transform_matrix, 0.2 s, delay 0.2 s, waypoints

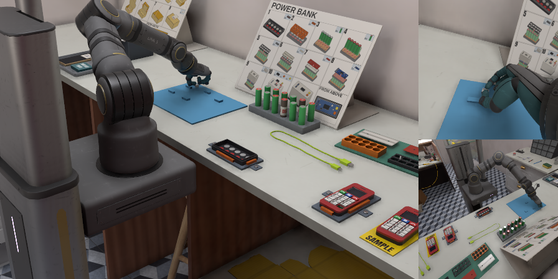R 537 366 14, 17 46 -87, 94 -35 0, 1, tips 15 28 91, 16 46 93, 6 37 57. Base. Camera -500 -971 640, 57 70 -44, 78 -63 0
matrix: 0.306 0.937 0.169 0.537 0.816 -0.350 0.460 0.366 0.490 -0.003 -0.872 0.014; gripper: 0.001; thumb: 0.015 0.028 0.091; index: 0.016 0.046 0.093; middle: 0.006 0.037 0.057
base: 0.000 0.000 0.000

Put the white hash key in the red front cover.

matrix: 0.306 0.937 0.169 0.535 0.817 -0.349 0.460 0.354 0.490 -0.003 -0.872 0.028; thumb: 0.015 0.031 0.089; index: 0.016 0.042 0.091; middle: 0.006 0.037 0.058
